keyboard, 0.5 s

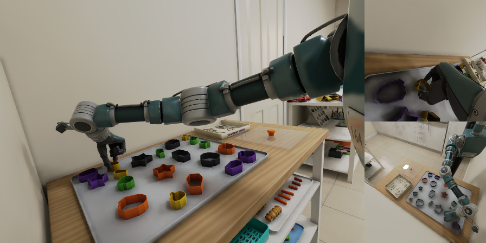R -290 255 594, 0 100 0, 9 0 100, 15, tips 15 26 124, 15 67 125, 6 44 69, -10 40 62, -21 40 55. Base. Camera 1147, -3 21 98, 99 12 0

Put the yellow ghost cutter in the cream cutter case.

> d8 r55 w5 q4 x14 middle 0 0 -5 ring 0 1 -4 little -1 0 -3
